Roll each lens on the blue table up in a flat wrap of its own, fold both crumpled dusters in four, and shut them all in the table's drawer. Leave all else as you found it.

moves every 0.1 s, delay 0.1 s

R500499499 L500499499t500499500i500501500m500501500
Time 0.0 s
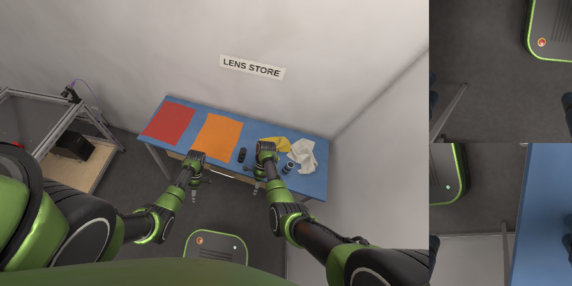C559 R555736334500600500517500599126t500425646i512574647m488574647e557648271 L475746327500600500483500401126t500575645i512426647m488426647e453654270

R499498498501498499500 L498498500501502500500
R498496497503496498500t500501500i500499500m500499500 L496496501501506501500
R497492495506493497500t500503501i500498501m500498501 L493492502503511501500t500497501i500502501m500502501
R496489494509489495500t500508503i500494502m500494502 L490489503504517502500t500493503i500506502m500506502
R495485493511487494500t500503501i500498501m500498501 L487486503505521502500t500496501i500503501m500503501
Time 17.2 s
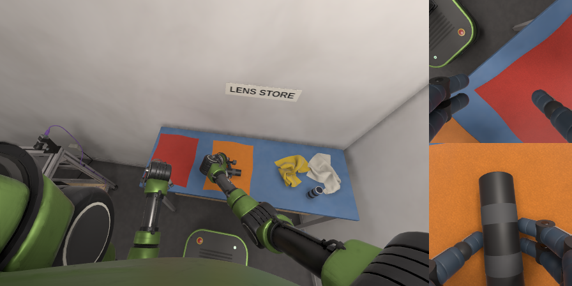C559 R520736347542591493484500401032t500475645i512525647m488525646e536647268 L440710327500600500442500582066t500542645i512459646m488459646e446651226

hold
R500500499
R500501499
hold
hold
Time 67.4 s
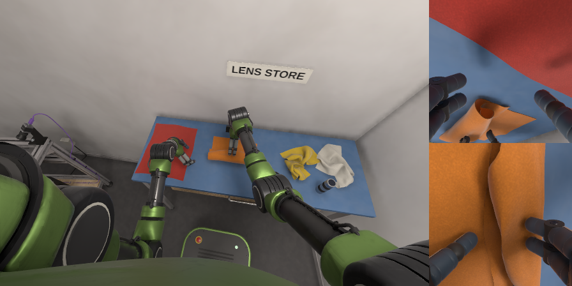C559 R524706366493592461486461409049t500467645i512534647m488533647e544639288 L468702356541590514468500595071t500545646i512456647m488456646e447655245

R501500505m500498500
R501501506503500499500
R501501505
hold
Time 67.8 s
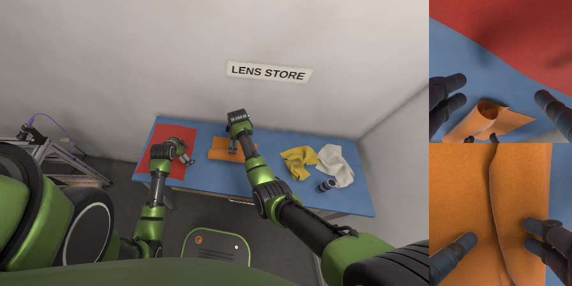C559 R524706368495595469485469406048t500467645i512532647m488532647e544641285 L468702356541590514468500595071t500545646i512456647m488456646e447655245

hold
Rm500501500
hold
hold
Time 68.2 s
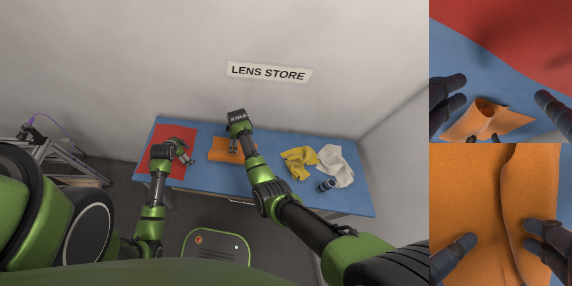C559 R524706369495595470485469406047t500467645i512532647m488531647e544640285 L468702356541590514468500595071t500545646i512456647m488456646e447655245

hold
R500496498502500500500i500501500
R500492497503500500500t500499500m500501500
R499487494507500499500
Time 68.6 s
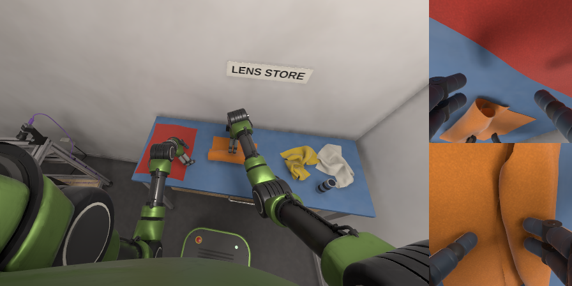C559 R524706369495595470485470406048t500467645i512532647m488532647e544640285 L468702356541590514468500595071t500545646i512456647m488456646e447655245

R499483490510500499500t500498500i500502500m500502500
R498484486513500498500t500499500
R498486482516500498500t500499500
R498489479517500497500
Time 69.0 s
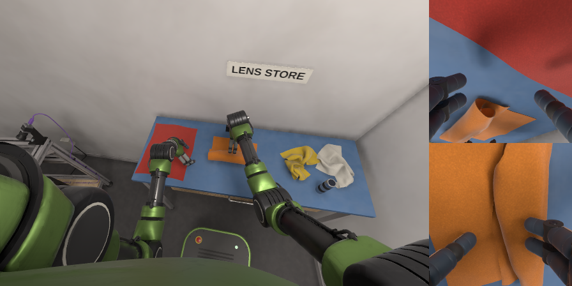C559 R524702367496598479484478404050t500466645i512533647m488533647e545644278 L468702356541590514468500595071t500545646i512456647m488456646e447655245

R497492477518500497500t500499500i500501500m500501500
R497495476518500497500
R496498475518500497500
R497501475517500497500
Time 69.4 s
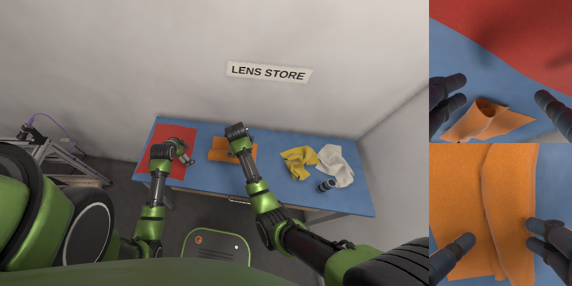C559 R523699361500600497484497401052t500465645i512534647m488534647e547651263 L468702356541590514468500595071t500545646i512456647m488456646e447655245

R497504475517500497500
R497505479514500498500
R498505484511499499500
R498503490
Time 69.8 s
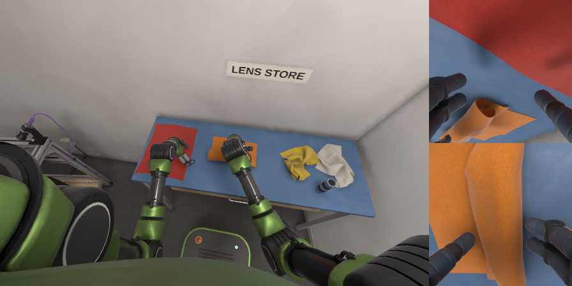C559 R522701354503599517484517403052t500465645i512534647m488534647e551654247 L468702356541590514468500595071t500545646i512456647m488456646e447655246

hold
R500500498501500500500 L500500499
hold
hold
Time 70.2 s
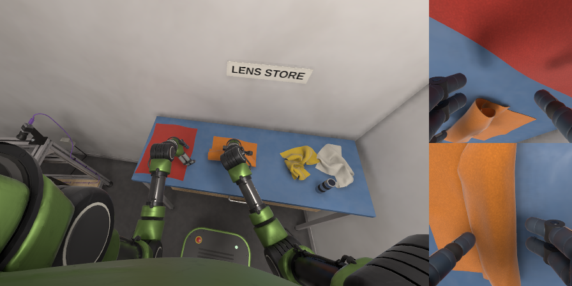C559 R521701353503598521485521403052t500465645i512534647m488534647e552655245 L468702356541590514468500595071t500545646i512456647m488456646e447655246

hold
R500502499
R500505500
R500508501
R501511502
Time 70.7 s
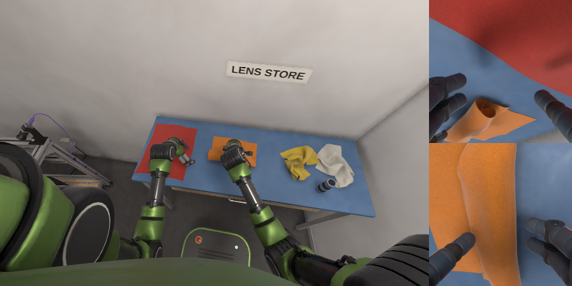C559 R521702353503598521485521403052t500465645i512534647m488534647e552655245 L468703356541590514468500595071t500545646i512456647m488456646e447655245

R501513502
R501514502
R501514502
R501513503
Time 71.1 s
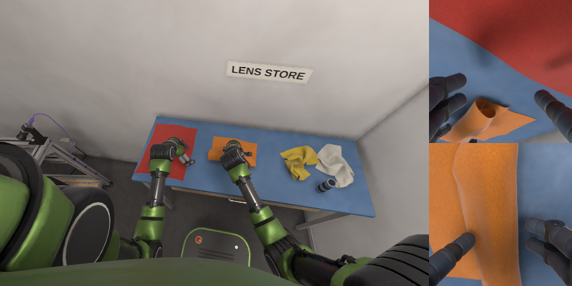C559 R522706353503598520485521403052t500465645i512534647m488534647e552655246 L468703356541590514468500595071t500545646i512456647m488456646e447655245

R501511502
R500508502
hold
hold
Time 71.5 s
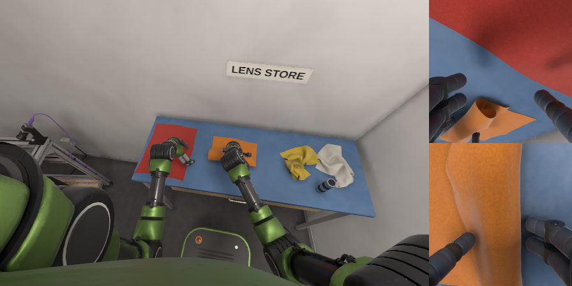C559 R522709355503598520485521403052t500465645i512534647m488534647e552654247 L468703356541590514468500595071t500545646i512456647m488456646e447655245

R501500499
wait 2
Rt500501500i500499500m500499500
Rt500505499i500496499m500496499
Rt500501500i500499500m500499500
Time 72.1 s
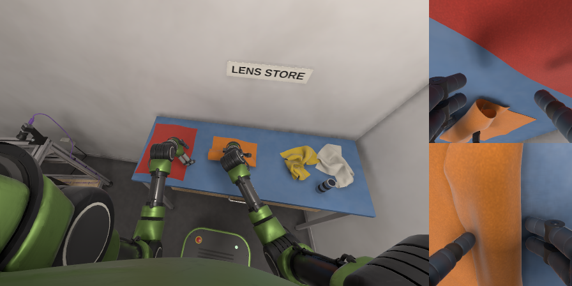C559 R522710355503598521485521403052t500465645i512534647m488534647e552654247 L468703356541590514468500595071t500545646i512456647m488456646e447655245

Rt500505500i500496500m500496500
Rt500502501i500498501m500498501
Rt500503500i500498500m500497500
Rt500501500m500499500
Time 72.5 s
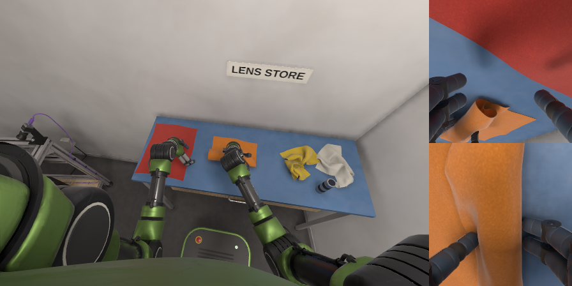C559 R522710355503598521485521403044t500469646i512531647m488531647e552654247 L468703356541590514468500595071t500545646i512456647m488456646e447655245

Rt500504499i500497499m500497499
Rt500507498i500495499m500495499
Rt500511497i500492498m500492498
Rt500510498i500492499m500492499
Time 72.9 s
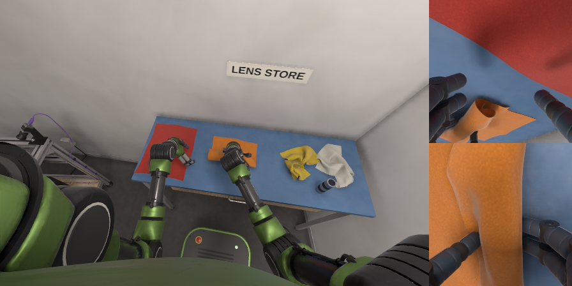C559 R522710355503598521485521403039t500472645i512528646m488529646e552654247 L468703356541590514468500595071t500545646i512456647m488456646e447655245

hold
hold
Rm500491498
Rt500510498i500491498
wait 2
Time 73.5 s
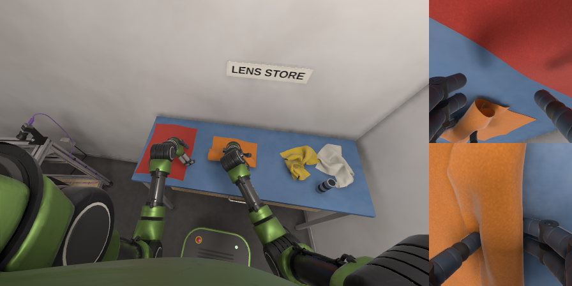C559 R522710355503598521485521403038t500473645i512529647m488529647e552654247 L468703356541590514468500595071t500545646i512456647m488456646e447655245

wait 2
R500498499
R500495500499500500500
R500492501497500500500
R500488502495500501500m500490498
R501488504493500501500
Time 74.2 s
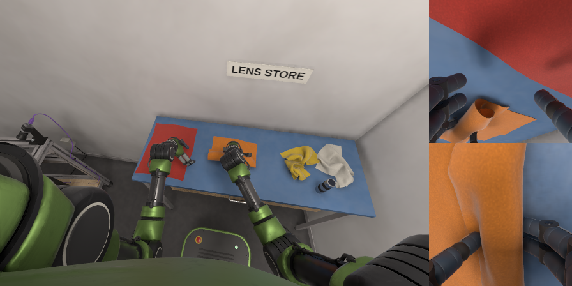C559 R522709355503598520485520403038t500473645i512529647m488529647e551654247 L468703356541590514468500595071t500545646i512456647m488456646e447655245

R502489506491500501500
R502491509490500501500
R502492510489500502500
R502493512489500502500
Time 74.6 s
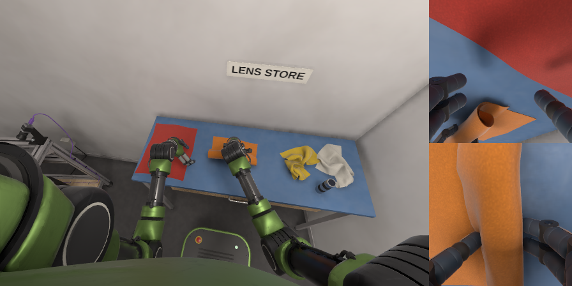C559 R522706357502600510484510402038t500473645i512529647m488529647e549653254 L468703356541590514468500595071t500545646i512456647m488456646e447655245

R502495513489500502500
R502497513488500502500
R503498513488500502500
R502499513488500502500
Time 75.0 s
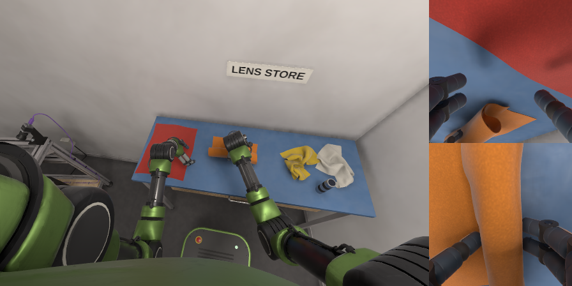C559 R523705360500600499484499401038t500473645i512528647m488529647e548651261 L468703356541590514468500595071t500545646i512456647m488456646e447655245

R503500512488500502500
R503501512488500502500
R502501512489500502500
R502501510491500502500
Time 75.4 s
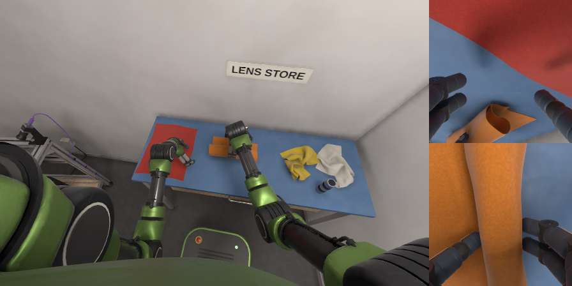C559 R523705364498599486484486402038t500473645i512528647m488529647e546648271 L468703356541590514468500595071t500545646i512456647m488456646e447655245

R502501507493500501500
hold
hold
Rt500511497
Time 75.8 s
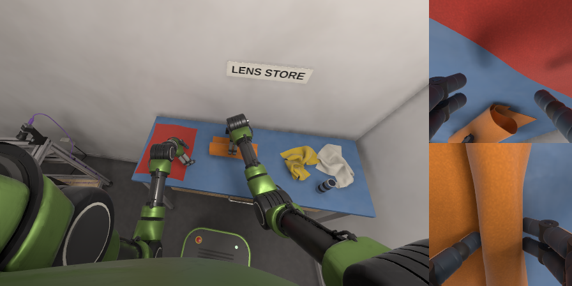C559 R524706366496597477485477404038t500473645i512529647m488528647e545644278 L468703356541590514468500595071t500545646i512456647m488456646e447655245

hold
hold
R500499500i500490498
hold
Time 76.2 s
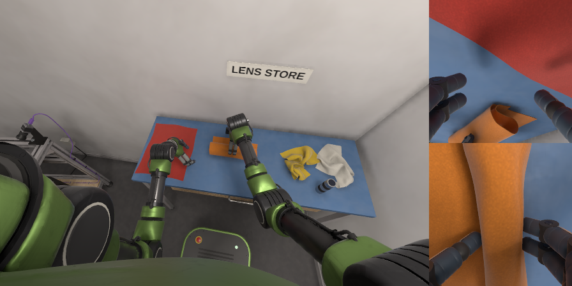C559 R524706366496597477485476404038t500473645i512529647m488528647e545644279 L468703356541590514468500595071t500545646i512456647m488456646e447655245

hold
hold
hold
hold
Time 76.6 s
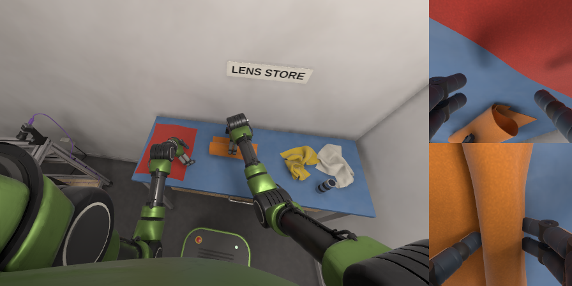C559 R524706367496597477485476404038t500473645i512529647m488528647e545644279 L468703356541590514468500595071t500545646i512456647m488456646e447655245

hold
hold
hold
hold
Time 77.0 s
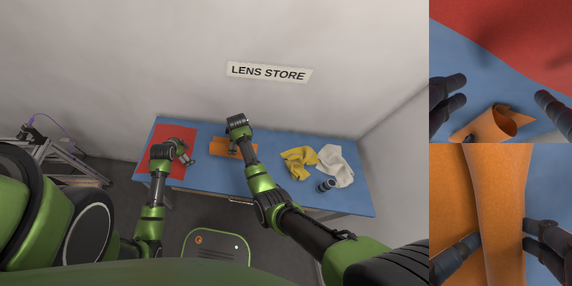C559 R524706367496597477485476404038t500473645i512528647m488529647e545644279 L468703356541590514468500595071t500545646i512456647m488456646e447655245

hold
hold
hold
hold
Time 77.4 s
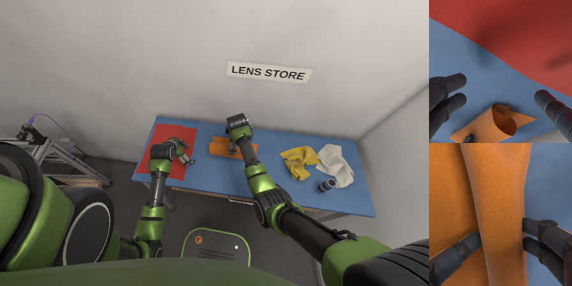C559 R524706367496597477485476404038t500473645i512528647m488529647e545644279 L468703356541590514468500595071t500545646i512456647m488456646e447655245

hold
hold
hold
hold
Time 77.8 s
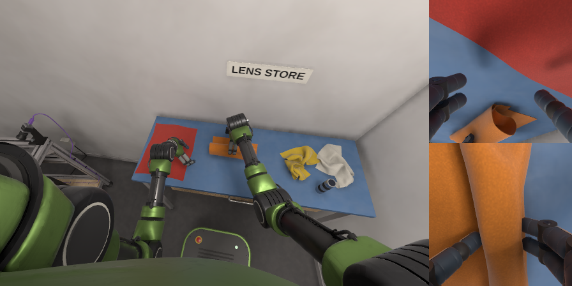C559 R524706367496597477485476404038t500473645i512527647m488529647e545644279 L468703356541590514468500595071t500545646i512456647m488456646e447655245

hold
hold
hold
R501500499499500500500
R501502500
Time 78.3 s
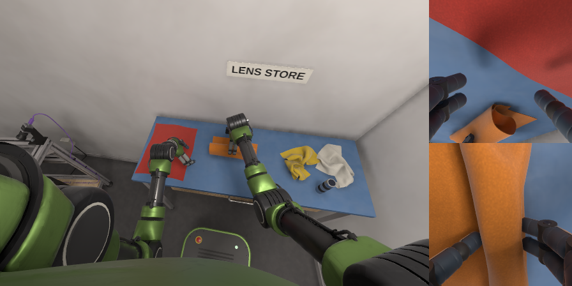C559 R524706367496597477485476404038t500473645i512527647m488529647e545644279 L468703356541590514468500595071t500545646i512456647m488456646e447655245

R501504501498500501500
R500505501498500501500
R500505501498500501500
R501504500498500500500
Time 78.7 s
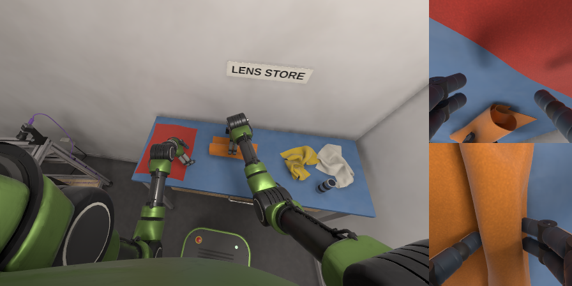C559 R524707367496597475485475404038t500473645i512527647m488529647e545643280 L468703356541590514468500595071t500545646i512456647m488456646e447655245

R501502500
R501501500
hold
hold
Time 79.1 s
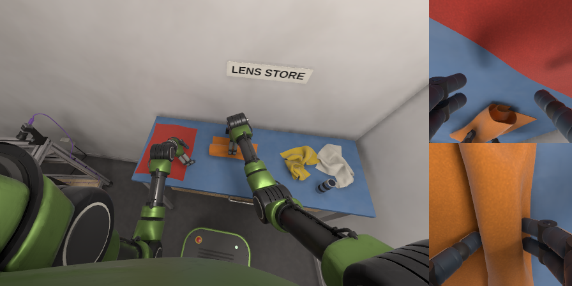C559 R524709367496596473485473405038t500473645i512527647m488529647e545642282 L468703356541590514468500595071t500545646i512456647m488456646e447655245

hold
R500500499
hold
R500501499
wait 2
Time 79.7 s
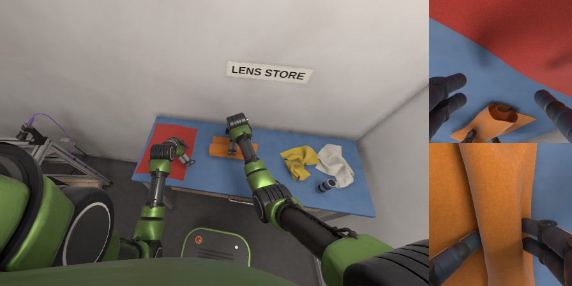C559 R524709368496596473485473405038t500473645i512527647m488529647e545642282 L468703356541590514468500595071t500545646i512456647m488456646e447655245

hold
hold
hold
hold
hold
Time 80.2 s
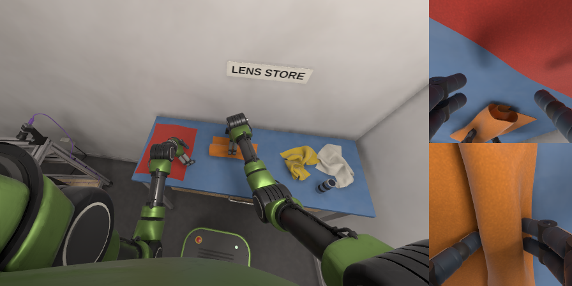C559 R524709368496596473485473405038t500473645i512527647m488529647e545642282 L468703356541590514468500595071t500545646i512456647m488456646e447655245

hold
hold
hold
hold
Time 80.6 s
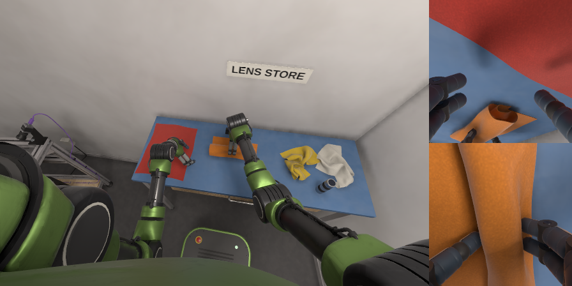C559 R524709368496596473485473405038t500473645i512527647m488529647e545642282 L468703356541590514468500595071t500545646i512456647m488456646e447655245

hold
hold
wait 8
Rt500507498i500494498m500492498
Rt500501500i500499499m500497499
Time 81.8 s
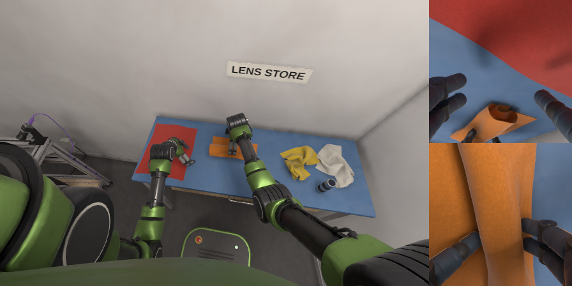C559 R524709367496596473485473405038t500473645i512527647m488529647e545642282 L468703356541590514468500595071t500545646i512456647m488456646e447655245

Rt500496501i500503500m500501500
Rt500495501i500504501m500502500
Ri500504500
Rt500498500i500502500
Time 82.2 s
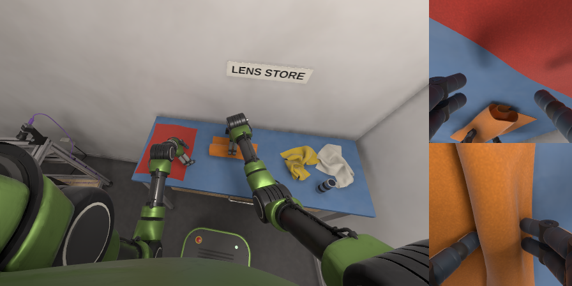C559 R524709367496596473485473405042t500470646i512529647m488529647e545642282 L468703356541590514468500595071t500545646i512456647m488456646e447655245

hold
Rt500498500i500502500m500503500
hold
Ri500502500
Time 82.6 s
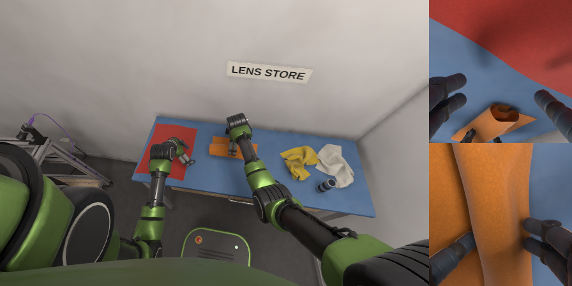C559 R524709367496596473485473405046t500467646i512531647m488531647e545642282 L468703356541590514468500595071t500545646i512456647m488456646e447655245

hold
hold
hold
R501493500501500500500
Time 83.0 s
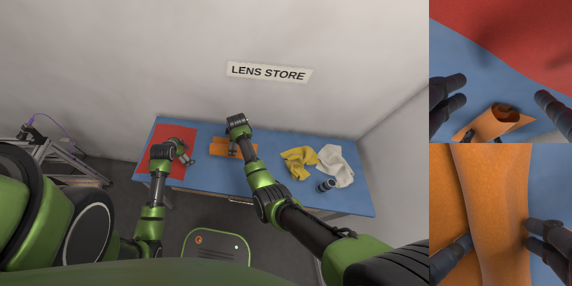C559 R524709367496596473485473405050t500466646i512533647m488533647e545642282 L468703356541590514468500595071t500545646i512456647m488456646e447655245

R501487502503500500500
R502478504506500499500
R502472505509500499500t500501500i500499500m500499500
R501474503514500498500t500505499i500497500m500497500
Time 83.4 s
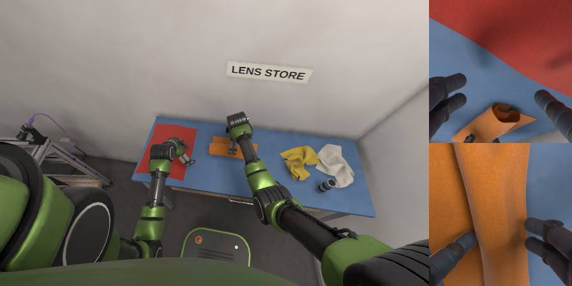C559 R524706369496597477485476404050t500466646i512533647m488533647e545643281 L468703356541590514468500595071t500545646i512456647m488456646e447655245

R500479499518500497500t500504500
R500485496521500497500t500503500
R499488495523500496500t500506499i500495499m500495499
R500490494523500496500t500501500i500499500m500499500
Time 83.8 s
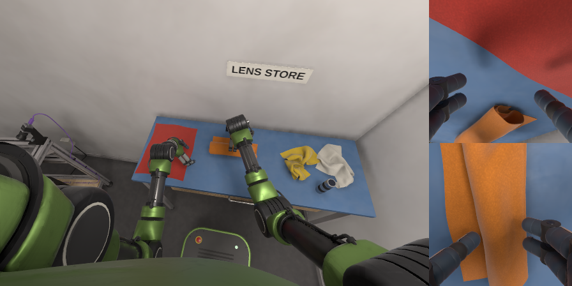C559 R524699369500600498484498401042t500471645i512530646m488530647e546648270 L468703356541590514468500595071t500545646i512456647m488456646e447655245

R499492494524500496500t500505499i500497499m500496499
R499493493524500497500t500501500i500498500m500497500
R499494493524500497500t500502500i500499500m500498500
R499495493524500497500t500505499i500496500m500496500
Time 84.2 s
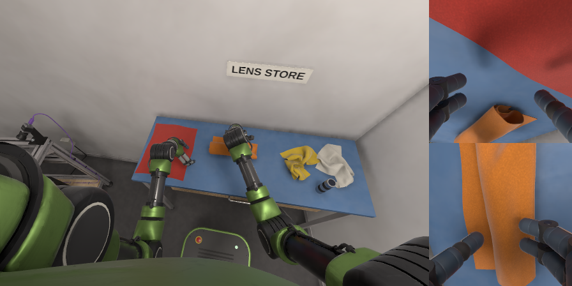C559 R524697369503598520484520403036t500474645i512527646m488527646e548652261 L468703356541590514468500595071t500545646i512456647m488456646e447655245

R500497494523500496500t500504501i500496501m500496501
R500499495523500496500
R500500496524500496500t500502500i500496500m500496500
R499501496524500496500i500499500m500498500
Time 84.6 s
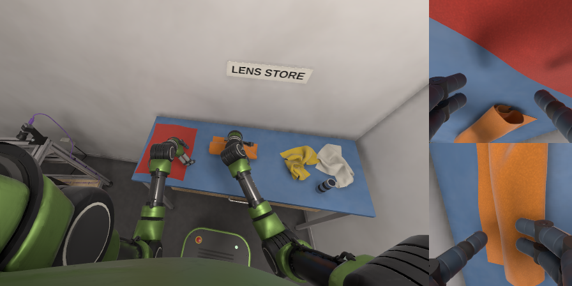C559 R524696368507590543485544411028t500478646i512524647m488523647e551654250 L468703356541590514468500595071t500545646i512456647m488456646e447655245

R499501496524500496500t500505499i500496499m500496499
R499501497524499496500t500500501i500499500m500499500
R500502498524499496500t500503499i500497499m500497499
R500503498524499496500t500502500i500498500m500497500
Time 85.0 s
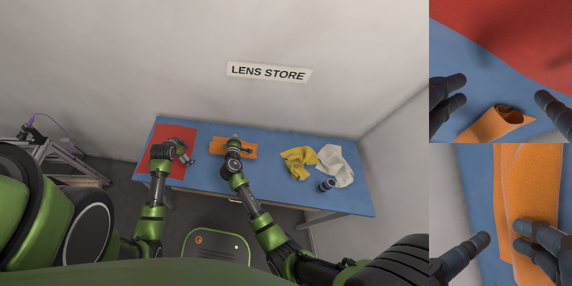C559 R524696368511576564487565425023t500480645i512521646m488520646e553655242 L468703356541590514468500595071t500545646i512456647m488456646e447655246

R499504499524499496500t500504500i500496500m500495500
R499504500524499497500
R499504500523499497500i500496500m500496500
R498503500520499497500t500500501i500501500m500499500
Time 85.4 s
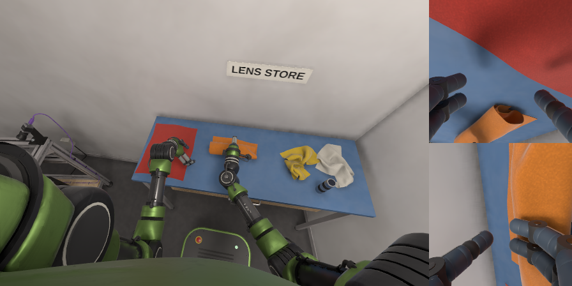C559 R524697368514557581491582444015t500484645i512517646m488516646e554655240 L468703356541590514468500595071t500545646i512456647m488456646e447655246

R498502500516499498500t500504499i500498499m500497499
Rt500501500i500498500m500499500
Rt500503499m500498500
Rt500506498i500495499m500495499
